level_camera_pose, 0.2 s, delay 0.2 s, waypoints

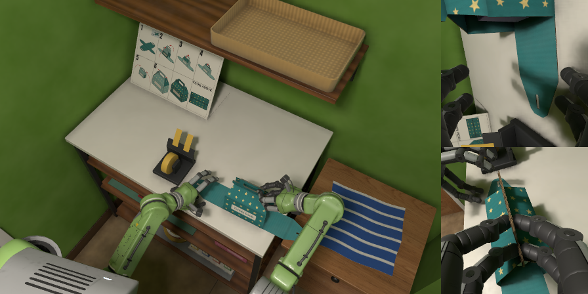R 134 1100 573, -65 59 48, 67 13 73, 0, tips 18 -9 143, 18 4 143, -18 14 143, -18 -1 142. L -61 1168 630, 57 58 58, -41 82 -41, 100, tips 18 58 147, 18 -58 147, -18 -58 147, -18 58 147. Base. Camera 1232, -1 82 57, 100 1 0
R534775393435559548567513573000t500500500i500500500m500500500r500500500 L485792407557558558459582459100t500500500i500500500m500500500r500500500 B500500500

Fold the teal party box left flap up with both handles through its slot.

R535775391431553550566516574000t500514493i500475483m500479490r500522485 L485792408557558559460582459100 B500501500
